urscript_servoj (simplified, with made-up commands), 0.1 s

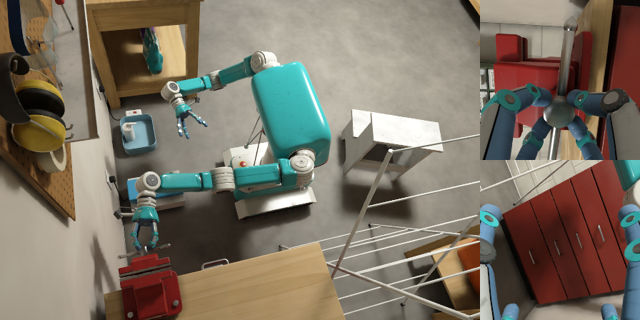R joints 47 28 -10 94 111 -89 8, 461 -85 663, -33 92 -19, 87 38 31, 126, tips 0 -73 123, 72 0 123, 0 72 123, -72 0 123. L joints 100 14 28 37 84 78 -71, 730 464 935, 20 98 -2, 73 -16 -67, 25, tips 0 18 122, 20 0 123, 0 -20 123, -19 0 123. Torso joints 118. Camera 643 741 2096, -22 -40 -89, -96 25 13
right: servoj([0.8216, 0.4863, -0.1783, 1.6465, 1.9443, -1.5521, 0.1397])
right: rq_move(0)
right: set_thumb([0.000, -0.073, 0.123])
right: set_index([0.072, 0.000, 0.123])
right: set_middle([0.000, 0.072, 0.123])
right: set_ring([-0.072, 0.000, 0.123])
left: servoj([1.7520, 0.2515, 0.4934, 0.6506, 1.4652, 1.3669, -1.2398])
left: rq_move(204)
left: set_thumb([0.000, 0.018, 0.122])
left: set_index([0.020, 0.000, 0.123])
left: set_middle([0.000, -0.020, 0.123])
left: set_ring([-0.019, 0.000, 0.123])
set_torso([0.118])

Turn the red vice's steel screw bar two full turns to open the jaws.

left: servoj([1.7506, 0.2521, 0.4953, 0.6514, 1.4643, 1.3621, -0.8171])
left: rq_move(234)
left: set_thumb([0.000, 0.009, 0.118])
left: set_index([0.005, 0.000, 0.115])
left: set_middle([0.000, -0.004, 0.116])
left: set_ring([-0.004, 0.000, 0.115])
